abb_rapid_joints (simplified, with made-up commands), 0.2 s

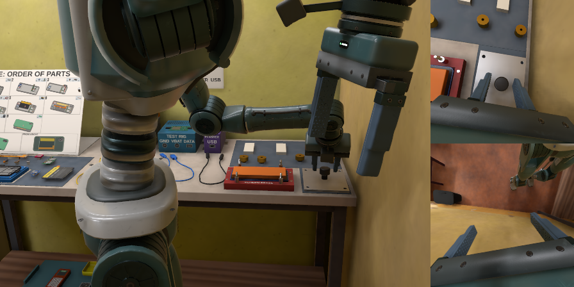R joints 12 133 -15 141 127 -68 28, 224 -331 337, -17 2 -98, -1 100 2, 110. L joints 23 14 -30 82 -9 -97 -91, 500 271 43, 21 49 -85, 91 -40 0, 44. Torso joints 505. Base. Camera 1 -751 500, 18 93 -33, 98 -20 -3
T_ROB_R: MoveAbsJ [11.9,132.8,-14.7,140.7,126.8,-67.9,28.2], v10, fine, tool0;
T_ROB_R: g_MoveTo 110.0;
T_ROB_L: MoveAbsJ [22.9,14.5,-29.9,82.5,-9.1,-96.7,-91.0], v10, fine, tool0;
T_ROB_L: g_MoveTo 44.2;
Set_torso [504.7];
Set_base [0.0,0.0,0.0];

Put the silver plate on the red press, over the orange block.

T_ROB_L: MoveAbsJ [22.6,14.2,-30.3,80.4,-9.3,-94.6,-90.2], v80, fine, tool0;
Set_base [0.2,-0.1,0.0];
